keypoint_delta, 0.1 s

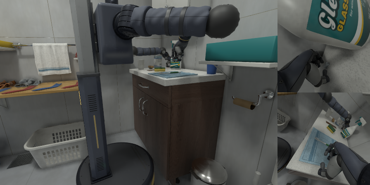R 231 47 867, 0 100 0, -16 0 99, 14, tips 17 26 106, 17 67 108, 6 43 74, -10 40 66, -21 39 59. L 344 130 1515, 1 86 51, -100 5 -6, 13, tips 17 -27 106, 18 -66 108, 6 -44 74, -10 -40 66, -21 -39 60. Base. Camera 1000, -1 26 97, 100 3 0

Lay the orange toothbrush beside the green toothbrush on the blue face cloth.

R500500500t500500500i499500500m500500500r500500500l500500500 L500505500504501500495501500t500500500i500500500m500500500r499500500l501500500 B500500500
